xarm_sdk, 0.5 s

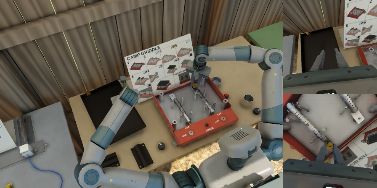R 567 -108 74, -1 -1 -100, 77 63 -1, 25. L 566 338 194, 58 0 -82, 0 -100 0, 41. Base. Camera -149 462 1239, 55 -18 -82, -37 -93 -5
right.set_servo_cartesian([567.1, -107.7, 73.6, -179.5, 0.1, 129.4])
right.set_gripper_position(163)
left.set_servo_cartesian([566.3, 338.2, 194.4, -179.7, -35.2, -0.3])
left.set_gripper_position(271)
base.move(0.0, 0.0, 0.0)

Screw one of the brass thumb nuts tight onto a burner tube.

right.set_servo_cartesian([567.8, -105.2, 71.7, -179.9, 0.1, 59.4])
right.set_gripper_position(129)
left.set_servo_cartesian([566.9, 338.5, 194.0, -179.8, -35.2, -0.2])
base.move(0.1, 0.1, 0.0)
